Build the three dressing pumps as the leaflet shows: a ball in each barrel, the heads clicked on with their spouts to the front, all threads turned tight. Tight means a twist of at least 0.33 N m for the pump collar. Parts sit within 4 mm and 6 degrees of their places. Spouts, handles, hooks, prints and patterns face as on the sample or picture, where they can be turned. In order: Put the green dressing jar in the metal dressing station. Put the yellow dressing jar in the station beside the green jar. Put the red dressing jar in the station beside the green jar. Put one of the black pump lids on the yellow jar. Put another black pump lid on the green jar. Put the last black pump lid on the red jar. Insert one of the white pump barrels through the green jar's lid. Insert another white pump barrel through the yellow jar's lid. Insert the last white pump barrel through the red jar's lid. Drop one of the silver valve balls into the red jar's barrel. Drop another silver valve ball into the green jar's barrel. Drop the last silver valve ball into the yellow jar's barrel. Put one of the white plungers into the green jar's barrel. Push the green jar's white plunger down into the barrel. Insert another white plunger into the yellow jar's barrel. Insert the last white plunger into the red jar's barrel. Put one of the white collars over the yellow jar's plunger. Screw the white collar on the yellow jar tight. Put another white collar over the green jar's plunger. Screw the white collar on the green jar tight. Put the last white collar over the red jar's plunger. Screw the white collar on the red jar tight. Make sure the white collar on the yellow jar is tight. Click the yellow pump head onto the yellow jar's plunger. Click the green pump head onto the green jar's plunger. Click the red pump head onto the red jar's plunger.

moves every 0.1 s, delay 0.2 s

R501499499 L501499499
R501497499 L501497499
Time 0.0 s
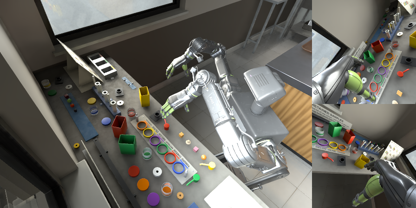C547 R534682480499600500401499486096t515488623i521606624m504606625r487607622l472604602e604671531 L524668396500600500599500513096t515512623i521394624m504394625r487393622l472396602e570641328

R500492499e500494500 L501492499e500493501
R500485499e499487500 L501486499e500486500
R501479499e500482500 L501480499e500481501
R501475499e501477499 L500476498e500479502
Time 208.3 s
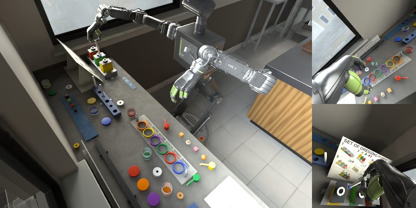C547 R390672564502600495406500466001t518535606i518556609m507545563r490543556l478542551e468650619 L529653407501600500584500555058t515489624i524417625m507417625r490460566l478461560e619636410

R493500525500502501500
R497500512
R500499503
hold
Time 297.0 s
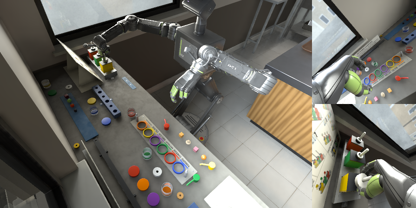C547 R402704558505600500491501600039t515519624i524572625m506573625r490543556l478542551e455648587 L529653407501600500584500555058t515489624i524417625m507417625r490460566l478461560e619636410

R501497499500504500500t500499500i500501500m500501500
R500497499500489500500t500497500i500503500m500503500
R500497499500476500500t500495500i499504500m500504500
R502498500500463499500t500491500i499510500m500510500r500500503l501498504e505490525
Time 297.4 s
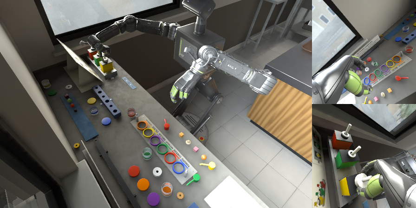C547 R402704558505600498518501598041t515518624i524574625m506574625r490543556l478542551e454646580 L529654407501600500584500555058t515489624i524417625m507417625r490460566l478461560e619636410

R502498500500454499500t500494500i500509500m500507500r500499504l500499503
R502499500500451500500t500497500i500505500r500498507l501498506
R502500500500450500500r500500504l500500503e513496541
R502500501500450499500t500501500i500499500m501500500r500501504l500500503
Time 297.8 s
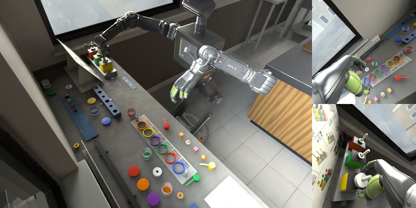C547 R402703558506600501467501594058t515510624i523583626m506583625r490542558l478540553e457643591 L529653407501600500584500555058t515489624i524417625m507417625r490460566l478461560e619636410

R503499501499450499500r500500502l500500502
R503499501499450499500r500500502
R502499501500450499500
R502499501500450499500r500499501l501500501e520510532
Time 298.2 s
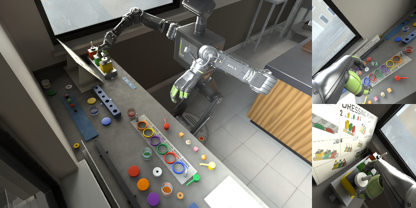C547 R402703558503600505411501545058t515510624i523583625m506583625r490542564l478540558e463644610 L529653407501600500584500555058t515489624i524417625m507417625r490460566l478461560e619636410

R502498501499452499500
R501498501499456500500r500499501
R500499502499459500500
R501500502499461499500
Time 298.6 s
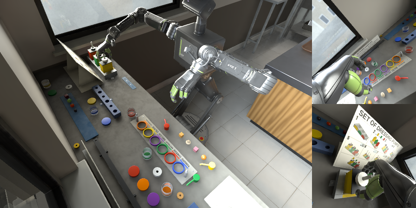C547 R403703558500600506404501472058t515510624i524583625m507583625r490541565l479540559e472648624 L529653407501600500584500555058t515489624i524417625m507417625r490460566l478461560e619636410

R501499502499461499500l500499500
R500499502500461500500
R500498501500459500500
R501498501499457500500e484505481
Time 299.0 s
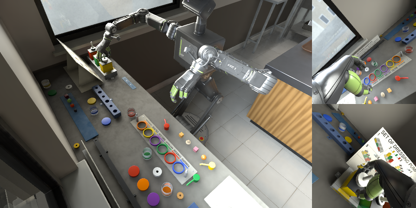C547 R402703559497600504437501422058t515510624i524583625m507583625r490540566l479539559e474651627 L529653407501600500584500555058t515489624i524417625m507417625r490460566l478461560e619636410

R501499500499459500500
R501500500500465500500
R501498500500475500500
R502498501500488500500
